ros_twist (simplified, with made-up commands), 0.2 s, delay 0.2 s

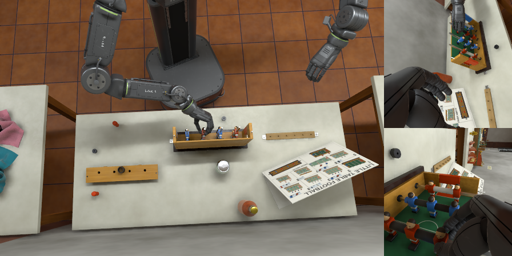R 510 -115 806, 72 -24 -65, 32 95 0, 11, tips 13 25 104, 17 48 106, 3 49 105, -10 42 102, -23 44 92. L 501 321 990, 33 9 -94, -26 97 0, 50, tips 13 -8 105, 18 -71 105, 3 -71 105, -11 -71 102, -23 -73 92. Base. Camera 707 -250 1946, -20 8 -98, 40 92 0

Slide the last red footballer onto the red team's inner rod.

right_twist: {linear: {x: -0.002, y: 0.000, z: 0.002}, angular: {x: 0.00, y: 0.00, z: 0.00}}
right_gripper: {position: 0.017}
right_thumb: {thumb_x: -0.003, thumb_y: -0.017, thumb_z: 0.001}
right_index: {index_x: 0.000, index_y: 0.010, index_z: 0.001}
right_middle: {middle_x: 0.000, middle_y: 0.011, middle_z: 0.001}
right_ring: {ring_x: 0.000, ring_y: 0.012, ring_z: 0.000}
right_little: {little_x: 0.000, little_y: 0.012, little_z: 0.000}
left_twist: {linear: {x: 0.000, y: 0.000, z: 0.000}, angular: {x: 0.00, y: 0.00, z: 0.00}}
left_gripper: {position: 0.051}
left_thumb: {thumb_x: 0.000, thumb_y: 0.000, thumb_z: 0.000}
left_index: {index_x: 0.000, index_y: 0.000, index_z: 0.000}
left_middle: {middle_x: 0.000, middle_y: 0.000, middle_z: 0.000}
left_ring: {ring_x: 0.000, ring_y: 0.000, ring_z: 0.000}
left_little: {little_x: 0.000, little_y: 0.000, little_z: 0.000}
cmd_vel: {linear: {x: 0.000, y: 0.000}, angular: {z: 0.00}}
